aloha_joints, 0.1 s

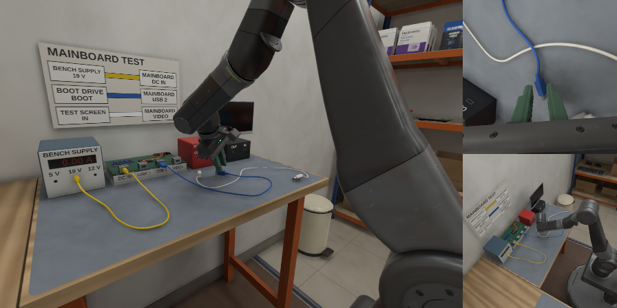R joints -7 37 86 -34 54 5, 615 -88 40, 18 -44 -88, -33 82 -47, 19. Torso joints 293. Base. Camera 68 310 263, 75 -61 -26, -62 -78 3
[-0.121, 0.644, 1.508, -0.595, 0.942, 0.087, 0.17, 0.293, 0.000, 0.000, 0.000]

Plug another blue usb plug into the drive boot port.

[-0.115, 0.633, 1.532, -0.602, 0.892, 0.021, 0.17, 0.293, 0.000, 0.000, 0.000]
